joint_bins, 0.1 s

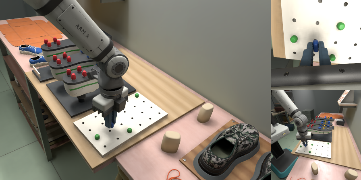R joints -9 32 109 0 39 68, 562 79 66, 0 0 -100, 86 52 0, 11. Torso joints 465. Camera 407 -384 558, 36 72 -59, 92 -39 9

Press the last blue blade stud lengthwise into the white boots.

127 123 124 129 137 115 0 128
